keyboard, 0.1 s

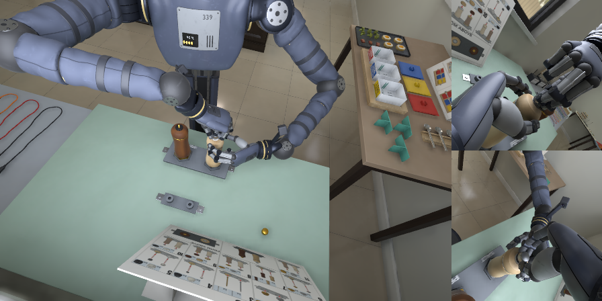R 16 527 408, 0 100 0, 99 0 16, 11, tips 13 33 124, 25 58 125, 9 60 126, -10 42 56, -22 42 51. L 19 561 407, -87 0 49, 49 0 87, 46, tips 15 -15 124, 23 -76 125, 6 -77 125, -10 -43 56, -22 -42 51. Base. Camera 711, 7 83 55, 100 -9 0

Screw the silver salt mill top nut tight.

R> x11 thumb 2 -4 2 index 0 1 1 L> x15
